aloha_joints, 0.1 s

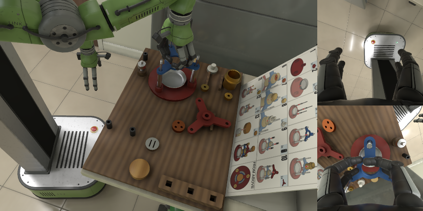R joints -20 8 49 50 125 140 14, 531 -37 991, -3 -3 -100, -66 75 0, 0, tips 18 -22 132, 18 -6 123, -18 37 143, -18 -37 143. L joints -16 -32 5 92 158 78 -96, 208 161 696, 0 0 -100, 0 -100 0, 126, tips 18 74 147, 18 -74 147, -18 -74 147, -18 74 147. Torso joints 829. Base. Camera 442 -597 1526, 6 58 -81, 100 -2 6
[-0.280, -0.553, 0.092, 1.608, 2.760, 1.354, -1.674, 1.00, 0.018, 0.074, 0.147, 0.018, -0.074, 0.147, -0.018, -0.074, 0.147, -0.018, 0.074, 0.147, -0.352, 0.138, 0.855, 0.877, 2.179, 2.447, 0.251, 0.00, 0.018, -0.022, 0.132, 0.018, -0.006, 0.123, -0.018, 0.037, 0.143, -0.018, -0.037, 0.143, 0.829, 0.000, 0.000, 0.000]

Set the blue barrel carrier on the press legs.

[-0.280, -0.554, 0.091, 1.609, 2.760, 1.354, -1.673, 1.00, 0.018, 0.074, 0.147, 0.018, -0.074, 0.147, -0.018, -0.074, 0.147, -0.018, 0.074, 0.147, -0.353, 0.135, 0.842, 0.889, 2.191, 2.431, 0.264, 0.00, 0.018, -0.022, 0.132, 0.018, -0.006, 0.123, -0.018, 0.015, 0.138, -0.018, -0.015, 0.138, 0.829, 0.000, 0.000, 0.000]
